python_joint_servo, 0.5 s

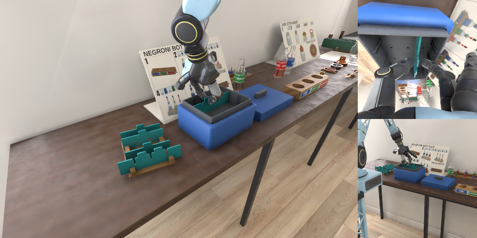R joints -21 37 -11 107 -28 37 31, 723 25 132, 13 -38 -92, 99 7 11, 15, tips 0 -20 176, 30 119 162, 0 18 178, -30 121 160. Torso joints 561. Camera 281 448 452, 69 -46 -56, -57 -82 -3
arm.servo_j([-0.359, 0.639, -0.200, 1.868, -0.493, 0.649, 0.548])
arm.gripper.move(0.015)
arm.move_thumb(0.000, -0.020, 0.176)
arm.move_index(0.030, 0.119, 0.162)
arm.move_middle(0.000, 0.018, 0.178)
arm.move_ring(-0.030, 0.121, 0.160)
torso.move(0.561)

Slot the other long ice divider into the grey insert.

arm.servo_j([-0.371, 0.565, -0.148, 1.842, -0.399, 0.749, 0.544])
arm.gripper.move(0.016)
arm.move_thumb(0.000, -0.021, 0.176)
arm.move_index(0.030, 0.124, 0.158)
arm.move_ring(-0.030, 0.125, 0.157)
